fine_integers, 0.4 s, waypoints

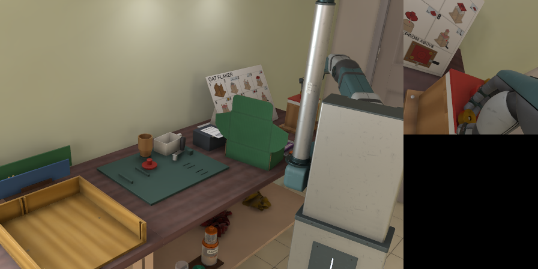R 741 421 985, 11 -5 -99, 78 62 6, 20, tips 12 29 124, 18 64 125, 4 65 125. Base. Camera -1190 -148 1613, 78 48 -40, 54 -84 5
74106,42123,98474,13131,27195,62,2004,1202,2916,12382,1762,6361,12451,434,6478,12479,0,0,0

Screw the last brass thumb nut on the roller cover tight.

74403,41966,98673,16820,26761,1365,458,2057,6787,10580,2031,3801,11392,492,5068,11978,-4,0,8
